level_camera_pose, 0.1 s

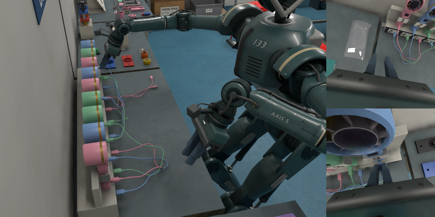R -291 687 1345, -50 86 -11, -22 0 98, 11. L 63 571 603, -50 86 -11, -21 0 98, 23. Base. Camera 791, 0 57 82, 100 1 0
R427672586450586489478500598011 L516643401450586489479500598023 B500500500

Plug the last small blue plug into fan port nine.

R424672586449586489478500598006
